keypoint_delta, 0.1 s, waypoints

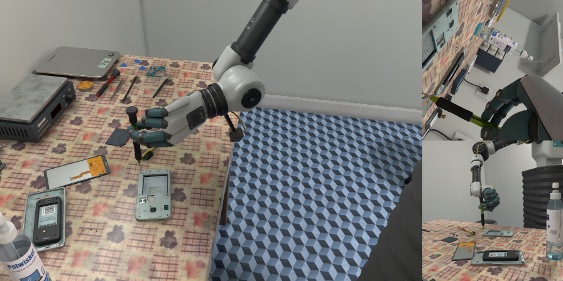R -138 447 559, -95 22 22, -22 0 -97, 4, tips 15 37 124, 24 56 125, 6 57 125, -10 37 58, -21 40 53. Camera 577, 1 65 76, 100 -1 0

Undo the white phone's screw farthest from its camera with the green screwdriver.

R470499443567500601551500620t503527488i498487495m499486493r500500500l500500500
